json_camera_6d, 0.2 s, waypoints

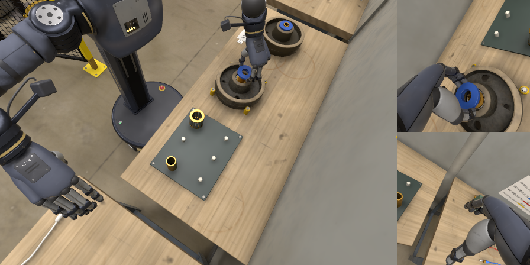R -257 104 452, -5 39 92, 74 64 -23, 96, tips 15 -12 123, 21 106 124, 4 106 125, -13 107 122, -28 104 102. L 174 -225 777, -11 29 95, -45 -87 21, 51, tips 15 -13 124, 24 -79 125, 7 -79 125, -10 -42 56, -22 -42 51. Camera 1581, 5 -39 -92
{"right": {"position": [-0.257, 0.104, 0.452], "rotation": [0.674, -0.665, 0.322, 0.737, 0.636, -0.230], "gripper": 0.096, "thumb": [0.015, -0.012, 0.123], "index": [0.021, 0.106, 0.124], "middle": [0.004, 0.106, 0.125], "ring": [-0.013, 0.107, 0.122], "little": [-0.028, 0.104, 0.102]}, "left": {"position": [0.174, -0.225, 0.777], "rotation": [-0.887, 0.405, -0.223, -0.449, -0.868, 0.212], "gripper": 0.051, "thumb": [0.015, -0.013, 0.124], "index": [0.024, -0.079, 0.125], "middle": [0.007, -0.079, 0.125], "ring": [-0.010, -0.042, 0.056], "little": [-0.022, -0.042, 0.051]}}

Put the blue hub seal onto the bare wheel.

{"right": {"position": [-0.257, 0.105, 0.452], "rotation": [0.674, -0.665, 0.322, 0.737, 0.636, -0.229], "gripper": 0.096, "thumb": [0.015, -0.012, 0.123], "index": [0.021, 0.106, 0.124], "middle": [0.004, 0.106, 0.125], "ring": [-0.013, 0.107, 0.122], "little": [-0.028, 0.104, 0.102]}, "left": {"position": [0.174, -0.221, 0.787], "rotation": [-0.887, 0.405, -0.223, -0.450, -0.868, 0.211], "gripper": 0.036, "thumb": [0.016, -0.035, 0.121], "index": [0.023, -0.067, 0.123], "middle": [0.006, -0.068, 0.122], "ring": [-0.010, -0.042, 0.056], "little": [-0.021, -0.042, 0.051]}}
